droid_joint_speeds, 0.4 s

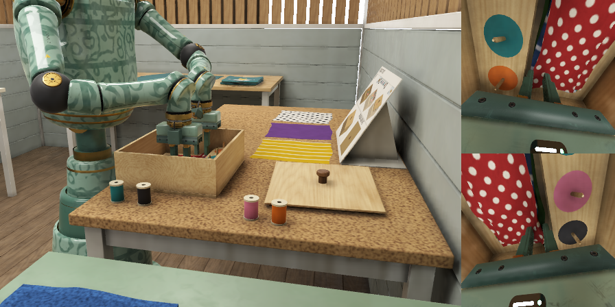R joints 33 38 -48 100 82 -112 -11, 414 -235 845, 1 0 -100, 100 1 1, 20. L joints 59 -2 -85 70 85 -100 13, 413 -58 844, 0 0 -100, -100 -1 0, 20. Torso joints 403. Base. Camera 797 -1220 1202, -23 93 -29, 97 24 0

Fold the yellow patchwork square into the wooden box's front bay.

[0.06, 0.04, 0.00, 0.08, 0.13, -0.11, 0.10, 0.74, 0.06, 0.02, 0.02, 0.09, 0.10, -0.10, 0.08, 0.74, 0.000, 0.000, 0.000, 0.000]
